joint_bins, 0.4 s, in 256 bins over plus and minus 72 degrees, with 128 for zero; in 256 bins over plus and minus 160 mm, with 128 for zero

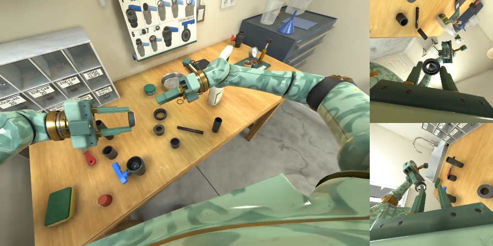R joints 71 48 -77 102 -45 50 -39, 447 -41 226, -9 97 -21, 58 -12 -81, 30. L joints 46 56 -49 124 128 -48 87, 391 67 236, 5 -96 -28, 58 -20 79, 44. Torso joints 356. Base. Head -17 54. Camera 128 -22 532, 56 -17 -81, -30 -96 0

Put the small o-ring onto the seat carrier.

162 114 94 102 88 131 168 18 157 127 105 144 98 84 175 96 128 128 128 128 128 128
